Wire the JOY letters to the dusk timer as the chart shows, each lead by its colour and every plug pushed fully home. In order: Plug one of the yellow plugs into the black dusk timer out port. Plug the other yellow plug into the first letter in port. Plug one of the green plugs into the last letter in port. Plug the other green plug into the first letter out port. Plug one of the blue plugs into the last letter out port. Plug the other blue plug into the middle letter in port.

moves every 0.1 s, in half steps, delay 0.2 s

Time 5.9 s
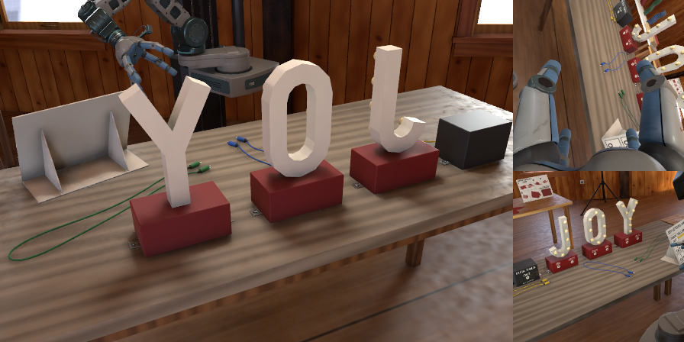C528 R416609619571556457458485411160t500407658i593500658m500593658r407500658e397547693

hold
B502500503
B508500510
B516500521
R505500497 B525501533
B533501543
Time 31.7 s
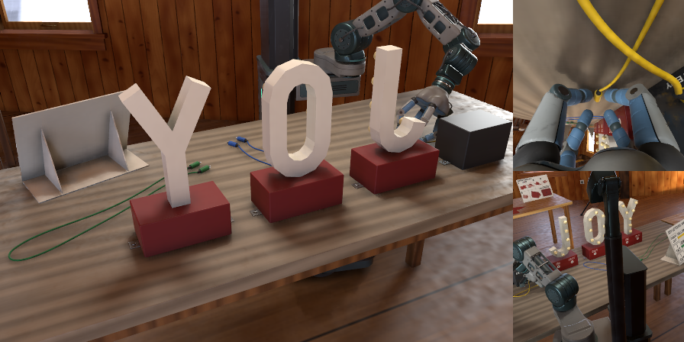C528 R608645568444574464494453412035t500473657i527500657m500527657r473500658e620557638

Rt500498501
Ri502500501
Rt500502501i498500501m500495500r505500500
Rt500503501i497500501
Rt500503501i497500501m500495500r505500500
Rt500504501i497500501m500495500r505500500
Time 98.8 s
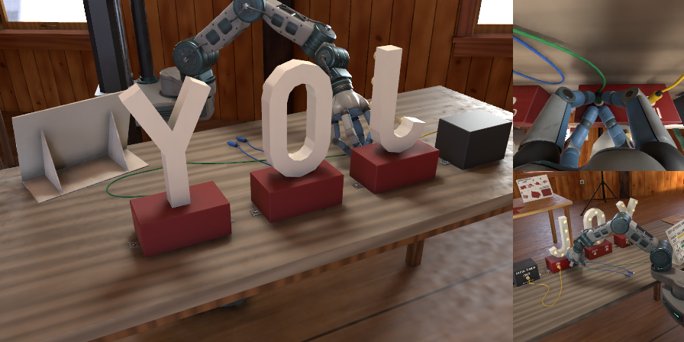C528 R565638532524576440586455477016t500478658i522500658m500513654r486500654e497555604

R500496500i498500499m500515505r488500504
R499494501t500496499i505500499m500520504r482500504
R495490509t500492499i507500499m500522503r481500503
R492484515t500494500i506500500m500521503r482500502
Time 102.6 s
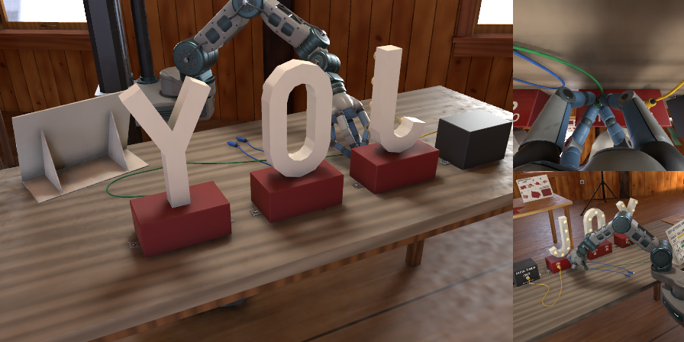C528 R564640536529571436585450483015t500480657i515500658m500514658r486500658e496552607

Rt500512494i482500489m500486491r515500490
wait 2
Rr515500491
hold
R501500499
hold
Ri481500488m500485491r517500490
Rt500514492i478500486m500482488r519500488
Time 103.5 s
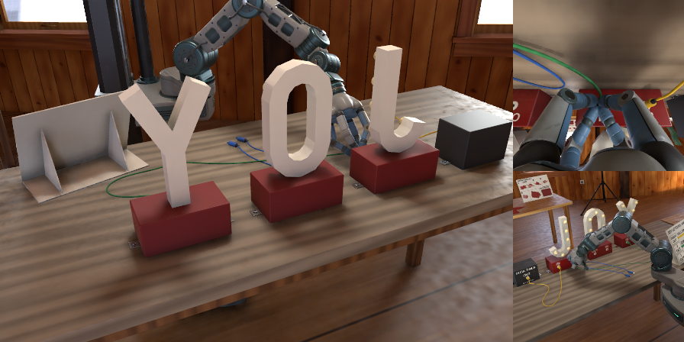C528 R564640536529571436585450483005t500485656i512500656m500509654r490500655e496552607

Rt500516491i476500484m500480486r522500486
Rt500517491i474500483m500478486r523500485
R501502496
R503502494m500479486
R502500491
R502500489
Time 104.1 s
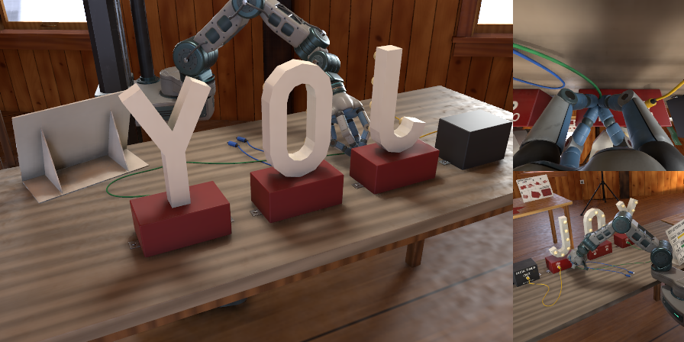C528 R564640536529571436585450483004t500485656i512500656m500509654r490500655e496552607

R502500486
R504502484
R504500484
R503500481
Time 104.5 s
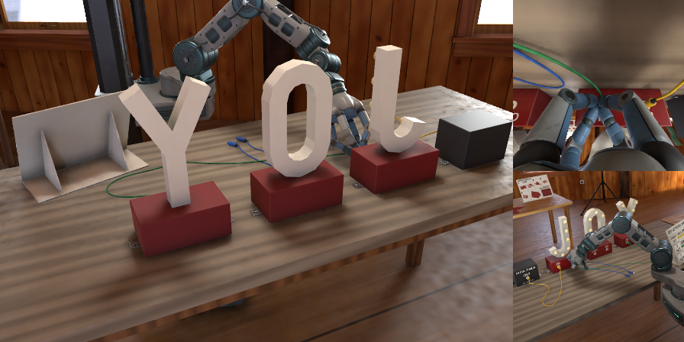C528 R564640536529571436585450483004t500485656i512500656m500509654r490500655e496553606

R505500480
R505500477
R506500476
R504500474
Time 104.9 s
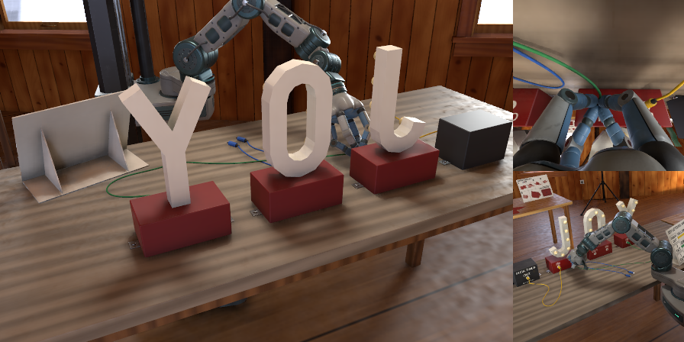C528 R564640535529572436586451483004t500485656i512500656m500508654r490500655e496553606

R504500474
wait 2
R505500483
R504500490
R501502496e499506499
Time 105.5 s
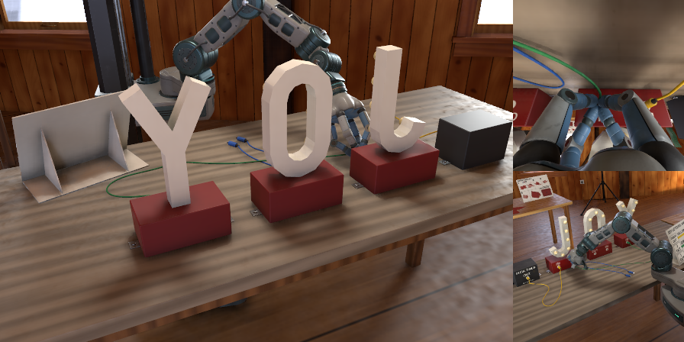C528 R564640535529572437586451483004t500485656i512500656m500508654r491500654e496553606

R500500500e497504500
R500500500e497502500
hold
R503500494
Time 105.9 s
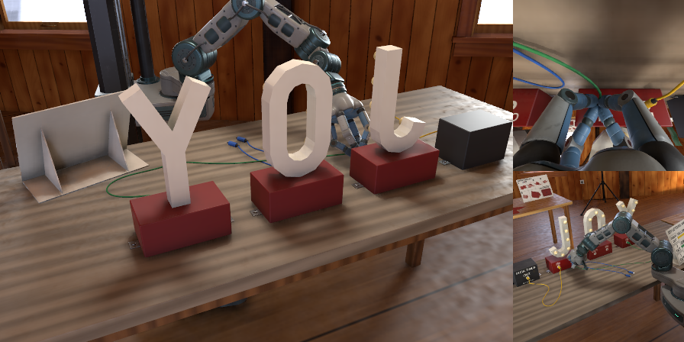C528 R564640536529571436585450483004t500485656i512500656m500508654r490500655e495553606

R504500487i475500483r522500485
Rt500511494i482500489m500487491r515500490
Rt500502499i496500497m500500499r501500498
R502498489t500496501i507500501m500510503r491500502
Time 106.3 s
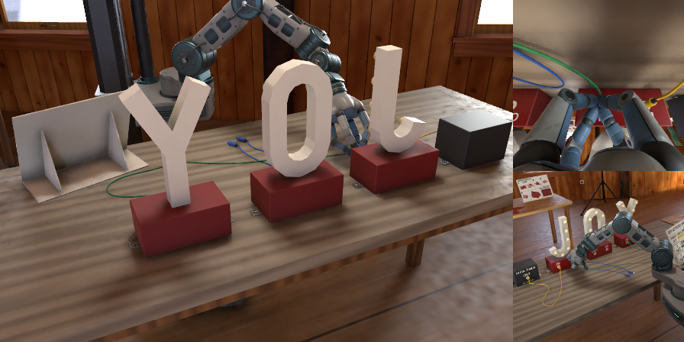C528 R564640535529571436585451483004t500485656i512500656m500508654r490500655e496553606

Rt500495501i508500501m500511503r490500503
Rt500496502i507500502
Ri505500501
R500500503t500500501i502500501
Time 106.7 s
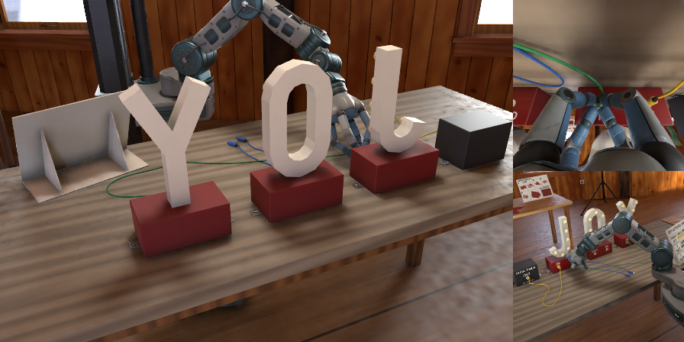C528 R564639534529571436585450483016t500481657i517500657m500516656r484500656e495554606

R499500504t500501499i499500500
R500500506t500501499
R500498506
R499498507
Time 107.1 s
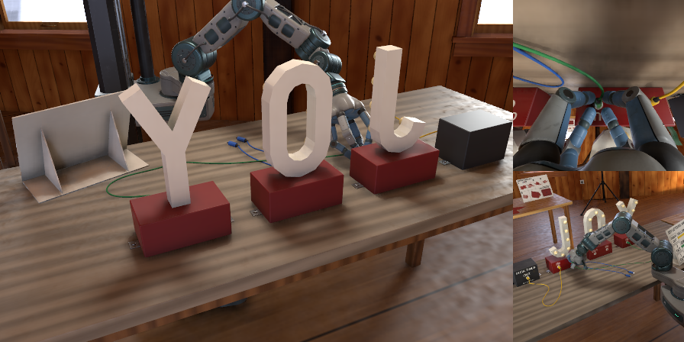C528 R564639534529571436585450483021t500480658i521500658m500520657r480500657e495554606

R496496510t500494500i506500500m500506500r494500500
R494492516t500493500i507500500m500507500r493500500
R490488520
R488476525
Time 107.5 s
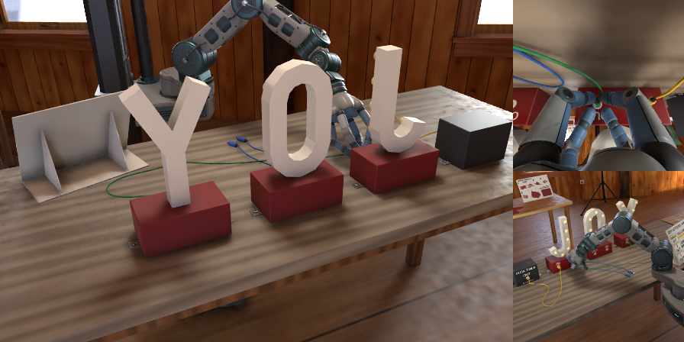C528 R564639536529571436585450483024t500479657i521500658m500521657r479500657e495553607

R487466529
R487454529
R488452525
R491458519
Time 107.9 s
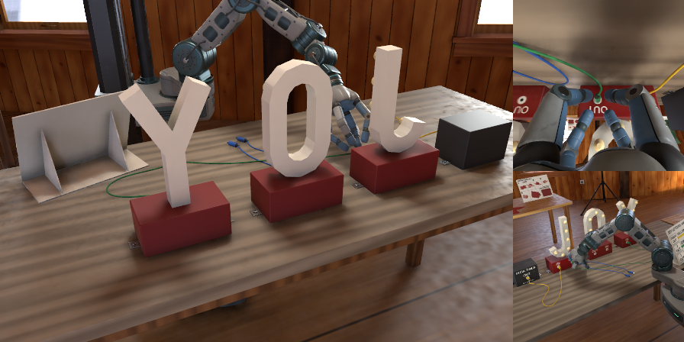C528 R562634541529571436585450483035t500473657i527500658m500527657r473500657e492548610

R496468516
R498484509
hold
R499500499
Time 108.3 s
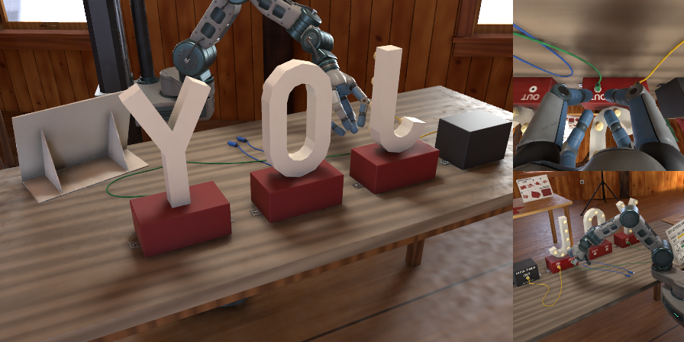C528 R560625545529571436585450483035t500473657i527500658m500527657r473500657e487543613

hold
hold
hold
R485504505501512501500
R469508510502524504500
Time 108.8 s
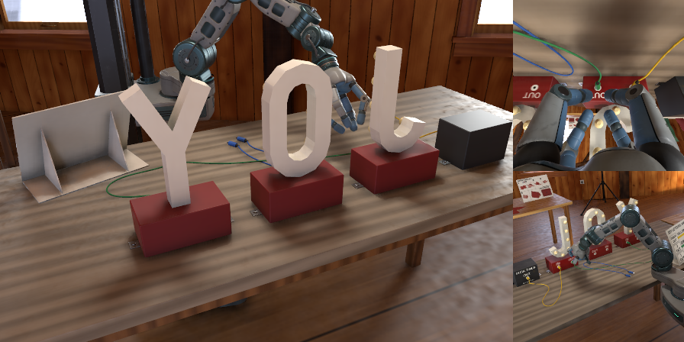C528 R560625546529571436585450483035t500473657i527500658m500527657r473500657e487543614

R453512516503536506500
R439516517503546506500
R425518521503556506500
R418518525502562504500
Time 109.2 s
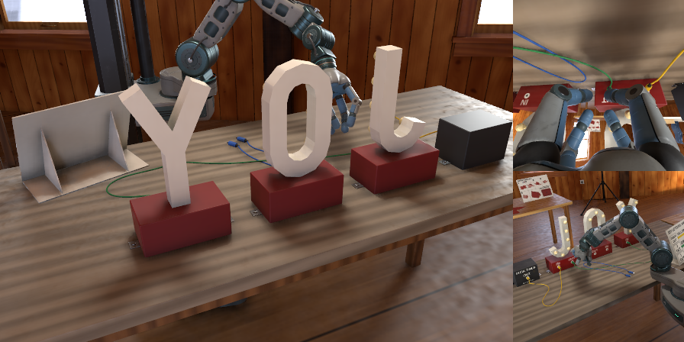C528 R552627548514573433581453466035t500473657i527500658m500527657r473500657e489543616

R415518528500564503500
R416516529500566503500
R416514529500566503500e527522500
R419514529500566500500
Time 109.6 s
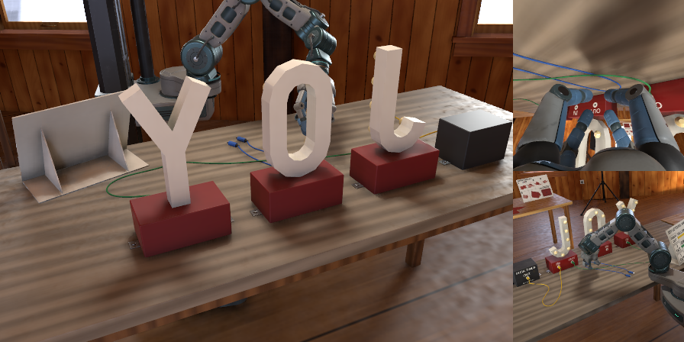C528 R536630552488574434564455438035t500473657i527500658m500527657r473500657e495545620

R422512526499566499500
R425512526499566499500
R429510527499566499500
R429508525497566497500
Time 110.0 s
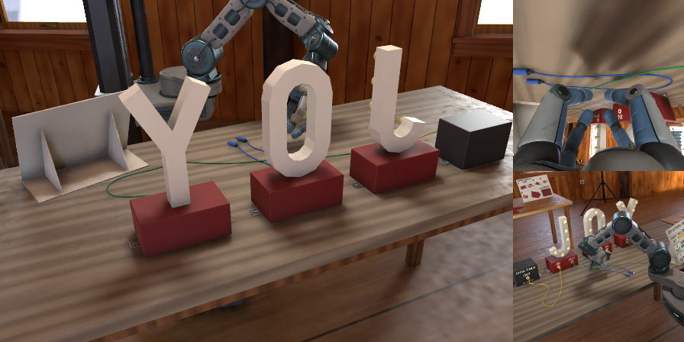C528 R516633559456574448523454414035t500473657i527500658m500527657r473500657e499548619

R435506524498566496500
R437504521498566496500
R440502518500566497500
R443502518500566497500
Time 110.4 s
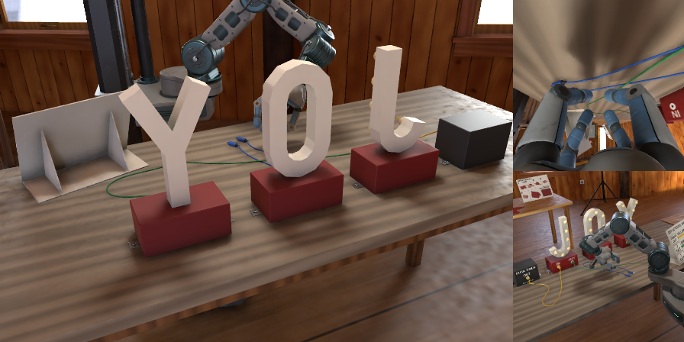C528 R502634565439575472481452414035t500473657i527500658m500527657r473500657e500550615

R447500517500564497500
R451498515500564497500
R454496512501566499500
R455494511503564500500
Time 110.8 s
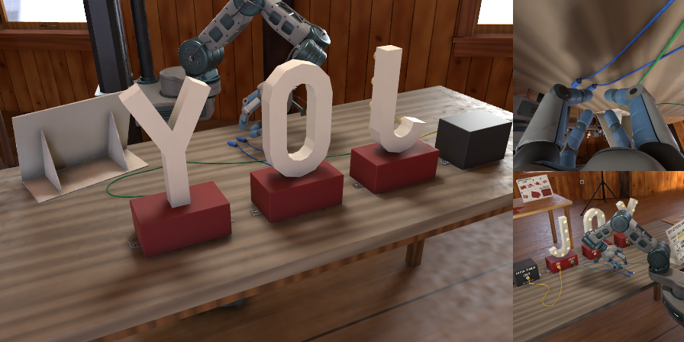C528 R490635569435576502443453433035t500473657i527500658m500527657r473500657e497551607

R461494510503556500500
R468496509503548500500
R475496507503538500500
R483496504501526501500
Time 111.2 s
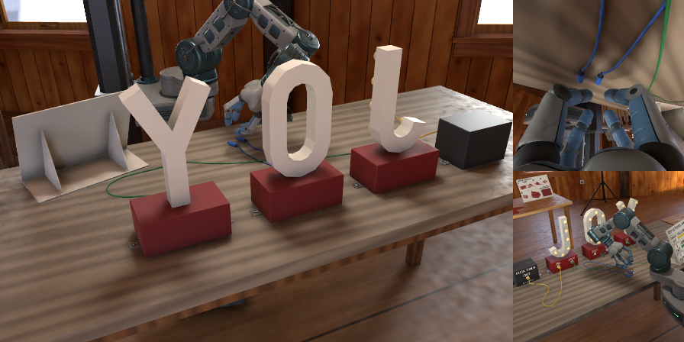C528 R482633572442576530420454463035t500473657i527500658m500527657r473500657e491551598

R492498503501514501500
hold
hold
hold
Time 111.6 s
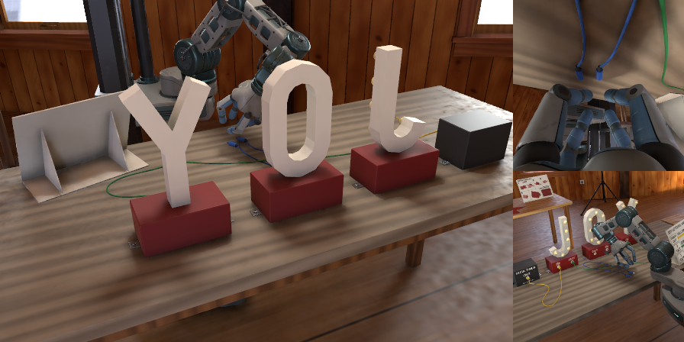C528 R479633573448575540415453477035t500473657i527500658m500527657r473500657e487551594

hold
hold
hold
R497498500
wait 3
R501510499501500501500e515518492
